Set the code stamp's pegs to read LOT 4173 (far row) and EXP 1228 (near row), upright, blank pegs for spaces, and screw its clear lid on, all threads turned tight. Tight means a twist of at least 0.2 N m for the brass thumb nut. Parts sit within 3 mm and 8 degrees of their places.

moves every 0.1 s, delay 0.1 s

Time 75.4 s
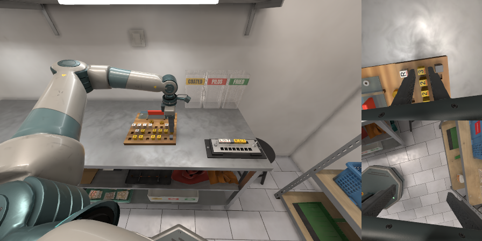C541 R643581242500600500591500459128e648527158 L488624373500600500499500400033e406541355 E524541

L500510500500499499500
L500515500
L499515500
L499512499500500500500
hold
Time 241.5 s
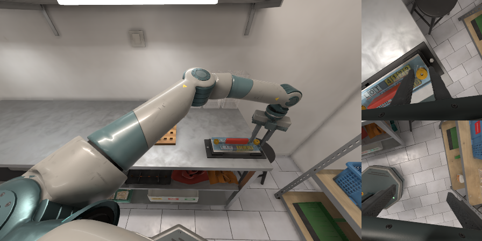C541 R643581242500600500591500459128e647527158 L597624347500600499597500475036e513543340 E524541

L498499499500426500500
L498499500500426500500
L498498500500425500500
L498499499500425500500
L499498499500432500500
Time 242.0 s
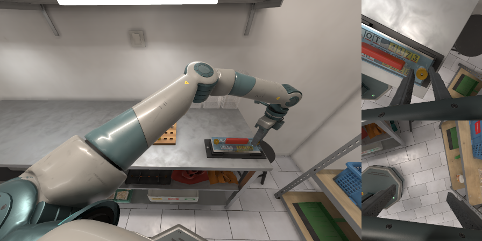C541 R643581242500600500591500459128e647527158 L597624347500600500570500572036e513539339 E524541

L499499499500443500464
L499499499500461500500
hold
hold
hold
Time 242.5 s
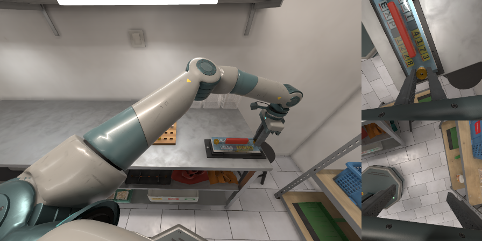C541 R643581242500600500591500459128e647527158 L597624347500600500524500597026e514537338 E524541

hold
hold
L498499499500517500500
L498499499500535500500
L499499499500554500500
L499499499500566500500
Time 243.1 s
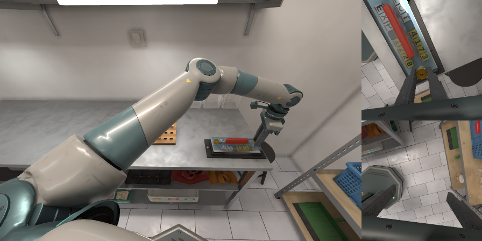C541 R643581242500600500591500459128e647527158 L597624347500600500544500590026e513538339 E524541

L499499499500572500500
L499499499500574500500
L499499499500574500500
L498499499500574500500
L498499499500574500500
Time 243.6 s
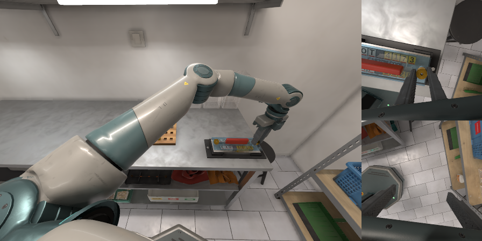C541 R643581242500600500591500459128e647527158 L597624347500600500599500511026e513542340 E524541

L498499499500574500500
L498499499500574500500
L498499499500574500500
L498499499500575500500
L498499499500575500500
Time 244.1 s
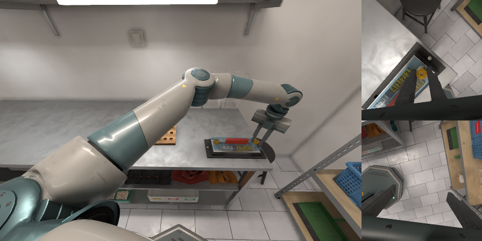C541 R643581242500600500591500459128e647527158 L597624347500600500560500420026e512545341 E524541

L498499499500574500500
L498500499500574500500
L498500499500574500500
L498500500500574500500
L498500500500574500500
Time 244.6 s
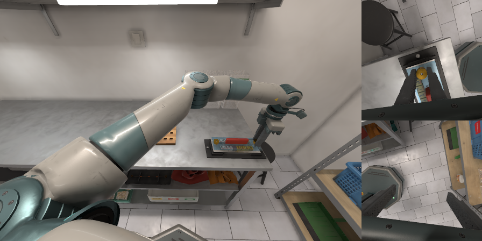C541 R643581242500600500591500459128e647527158 L597624347500600500461500408026e512548341 E524541

L498500500500574500500
L498500500500574500500
L498500500500574500500
L498500500500574500500
L498500500500574500500
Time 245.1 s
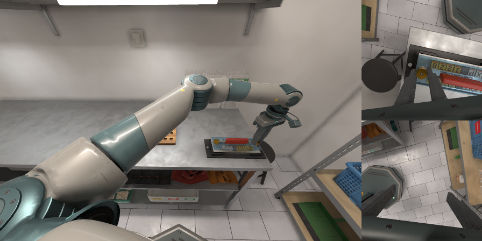C541 R643581242500600500591500459128e647527158 L597624347500600500401500487026e512550342 E524541

L498500500500574500500
L498500500500574500500
L498500500500573500500
L498500500500565500500
L498500500500555500510
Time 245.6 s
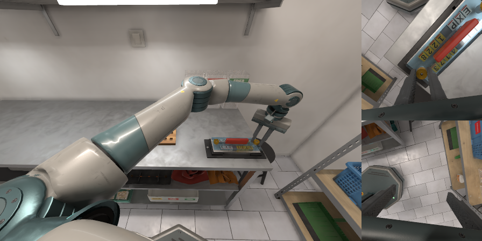C541 R643581242500600500591500459128e647527158 L597624347500600500438500579026e512551342 E524541

L498500500500536500500
L499499499500518500500
L499498499500493500500
L499498499500471500500
L499498499500450499500
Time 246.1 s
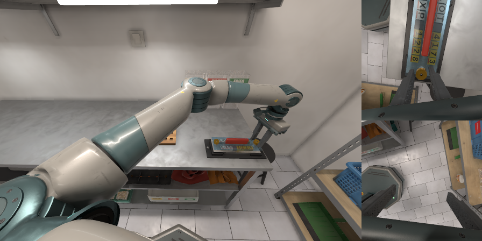C541 R643581242500600500591500459128e647527158 L597624347499600500471500596036e512552342 E524541

L499499499500436499500
L499499500500428500500e502495497
L499499500500425500500
L499499499500425500500
L499498499500424500500
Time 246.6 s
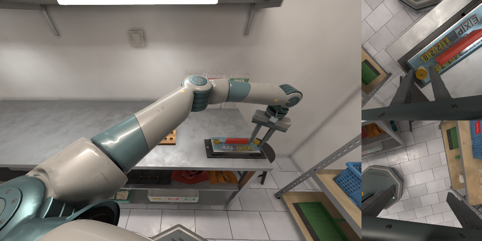C541 R643581242500600500591500459128e647527158 L597624347499600500409500542036e512550341 E524541

L498499499500424500500
L498499499500424500500
L499499499500424500500
L499499499500424500500
L499499500500424500500
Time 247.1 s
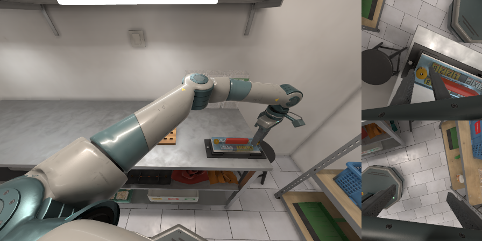C541 R643581242500600500591500459128e647527158 L597624347499600500426499432036e513548341 E524541

L499499500500424500500
L499498500500424500500
L499498499501424500500
L498498499501424500500
L498499499500424500500
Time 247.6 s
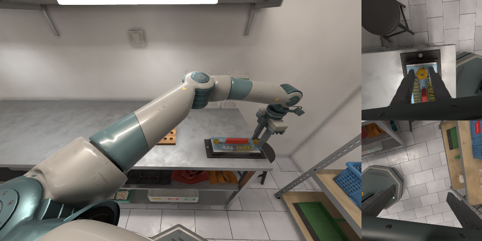C541 R643581242500600500591500459128e647527158 L597624347500600499524500403036e513546341 E524541

L498499500500424499500
L499499500500424499500
L499499500500424500500
L499499499500424500500e505491495
L499499499500424500500
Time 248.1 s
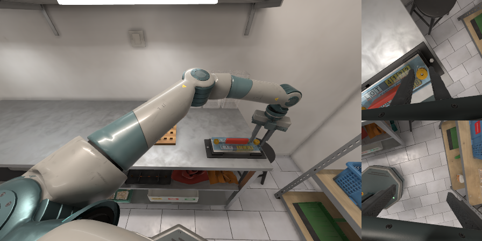C541 R643581242500600500591500459128e647527158 L597624347500600500597499474036e513544341 E524541

L498499499500425500500
L498499500500434500500
L498498500500445500464
L498498500500464500500
L499499499
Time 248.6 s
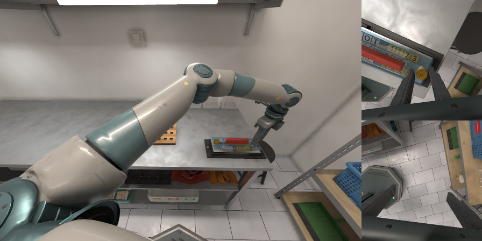C541 R643581242500600500591500459128e647527158 L597624348500600500582499557027e513540340 E524541

hold
L499499499500498500500
hold
hold
hold
L499499499500516500500
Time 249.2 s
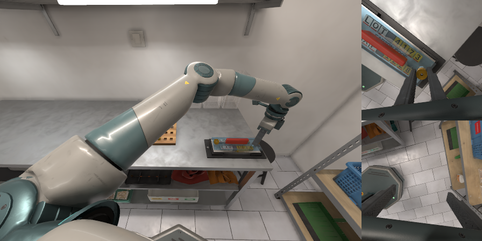C541 R643581242500600500591500459128e647527158 L597624347500600500571500570026e513540340 E524541

L499499499500532500500
L499499499500550500500
L499499499500561500500
L499499499500568500500
L499499499500571500500
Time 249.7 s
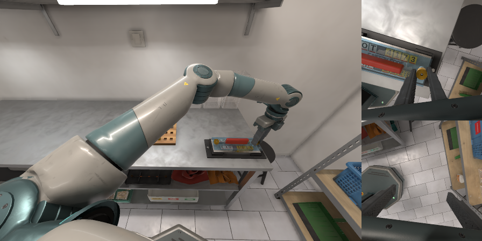C541 R643581242500600500591500459128e647527158 L597624347500600500597500522026e513542340 E524541

L498499499500571500500
L498499499500571500500
L498499499500571500500
L498499499500572500500
L498499499500572500500
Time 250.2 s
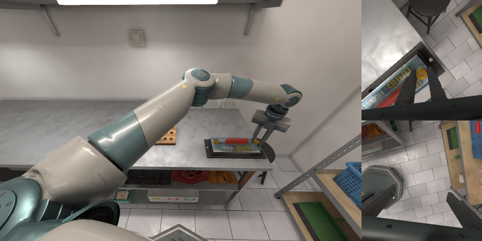C541 R643581242500600500591500459128e647527158 L597624347500600500572500430026e512545341 E524541

L498499499500572500500
L498499499500571500500
L498499499500571500500
L498499499500571500500
L498499500500570500500
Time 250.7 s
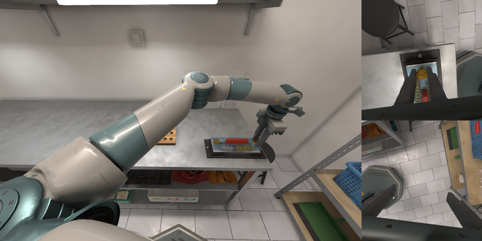C541 R643581242500600500591500459128e647527158 L597624347500600500479500402026e512548341 E524541

L498499500500562500500
L498499500500550500500
L498499500500532500500
hold
hold
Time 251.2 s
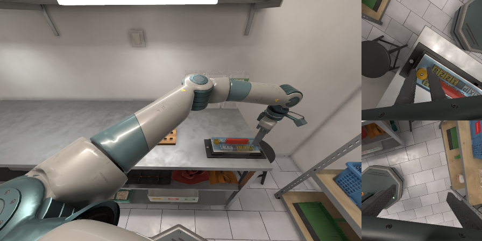C541 R643581242500600500591500459128e647527158 L597624347500600500421500439026e512549341 E524541

L498499500500502500500
hold
hold
hold
L498499500500503500500
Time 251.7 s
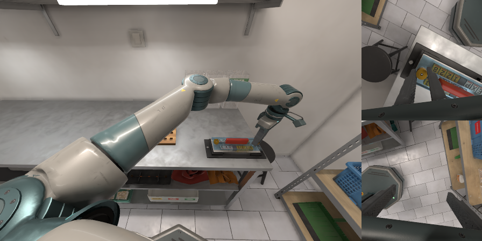C541 R643581242500600500591500459128e647527158 L597624347500600500417500444026e512549341 E524541

L498499500500506500500
L498499500500509500500
L498499500500510500500
L498499500500510500500
L498499500500510500500
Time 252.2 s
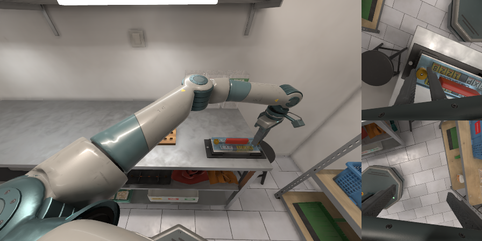C541 R643581242500600500591500459128e647527158 L597624347500600500411500454026e512549342 E524541

L498499500500510500500
L498499500500510500500
L498499500500511500500
L498499500500511500500
L498499500500511500500
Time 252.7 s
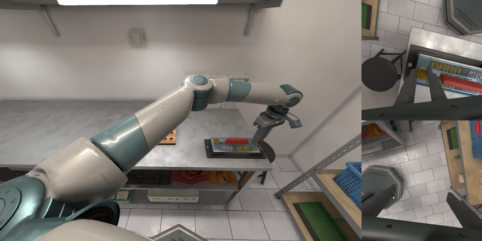C541 R643581242500600500591500459128e647527158 L597624347500600500405500468026e512550342 E524541

L498499500500510500500
L498499500500510500500
L498499500500511500500
L498499500500511500500
L498499500500511500500
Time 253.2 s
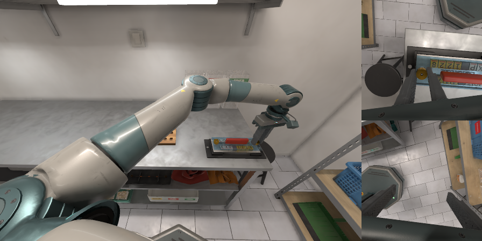C541 R643581242500600500591500459128e647527158 L597624347499600500402499482026e512550342 E524541

L498499500500511500500
L498499500500511500500
L498499500500511500500
L498499500500511500500
L498499500500509500500
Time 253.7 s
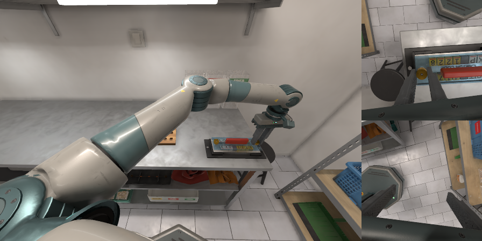C541 R643581242500600500591500459128e647527158 L597624347500600500400500497026e512550342 E524541

L498499500500507500500
L498499500500505500500
L498499499500504500500
L498499499500504500500
L498499499500504500500
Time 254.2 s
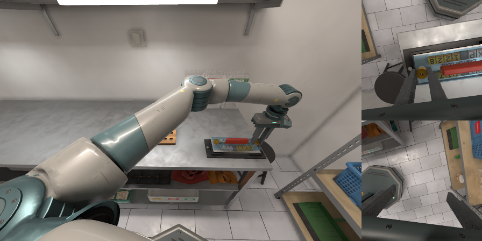C541 R643581242500600500591500459128e647527158 L597624347500600500400500504026e512550342 E524541

L498499499500506500500
L498499499500509500500
L498499499500510500500
L498499499500511500500
L498499499501511500500
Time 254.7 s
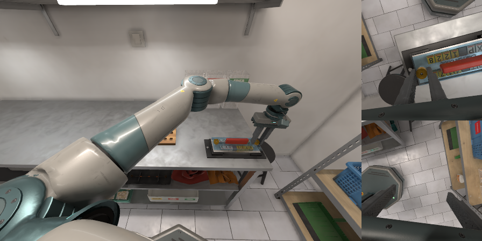C541 R643581242500600500591500459128e647527158 L597624348500600500401500516026e512550342 E524541

L498499499501511500500
L498499499500511500500
L498499499500511501500
L498499499500509501500
L498499499500507500500
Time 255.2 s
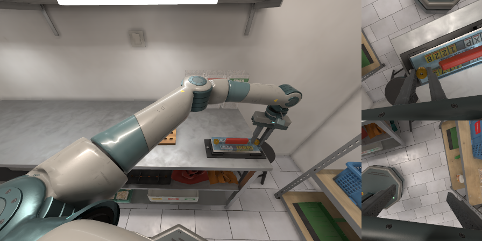C541 R643581242500600500591500459128e647527158 L597625348500600500404500529025e512551342 E524541

L498499499500505500500
L498499499500505500500
L498499499500505500500
L498499499500505500500
L498499499500505500500
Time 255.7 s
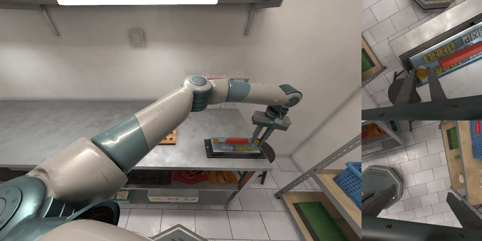C541 R643581242500600500591500459128e647527158 L597625348500600500406500535025e512551342 E524541

L498499499500504500500
L498499499500504500500
L498499499500504500500
L498499499500499500500
hold
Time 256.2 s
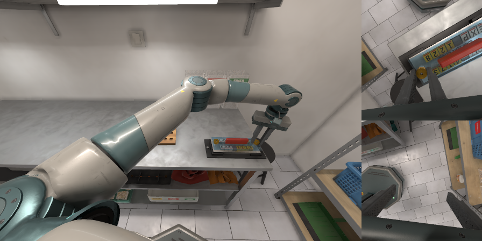C541 R643581242500600500591500459128e647527158 L597625348500600500408500539025e512551342 E524541

hold
hold
hold
L499499499500499500515
hold
hold
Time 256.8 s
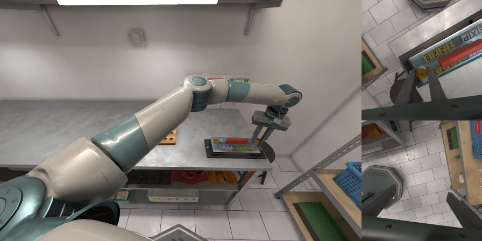C541 R643581242500600500591500459128e647527158 L597625348500600500407500537031e512551342 E524541

L499499499
L499496499
L499488499
L498477499
L497462498
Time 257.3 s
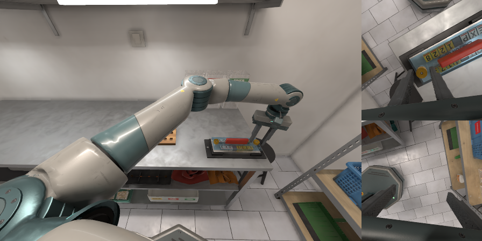C541 R643581242500600500591500459128e647527158 L597622347500600500407500537040e512549342 E524541

L495451496
L492444491
L488443485500500500530
L483445480
L481450477
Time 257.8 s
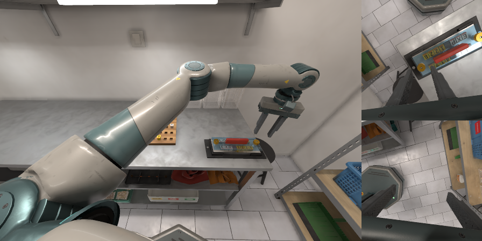C541 R643581242500600500591500459128e647527158 L594601344500600500407500537070e508537343 E524541

L482459479
L486470484
L491482490
hold
hold
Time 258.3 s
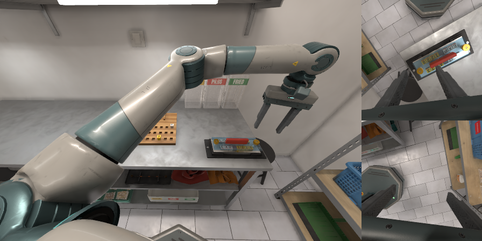C541 R643581242500600500591500459128e647527158 L590590338500600501407500537070e505530344 E524541

hold
hold
hold
hold
hold
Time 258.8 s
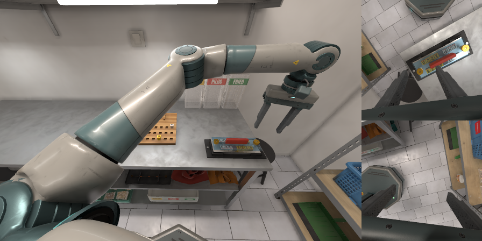C541 R643581242500600500591500459128e647527158 L589589338500600500407500537070e505529343 E524541

hold
hold
hold
hold
hold
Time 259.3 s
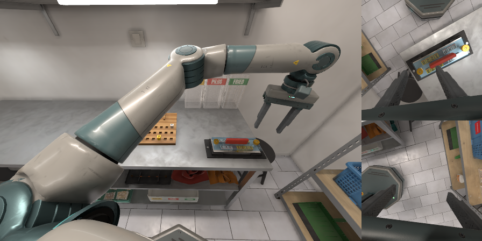C541 R643581242500600500591500459128e647527158 L590589338500600500407500537070e505529343 E524541

done
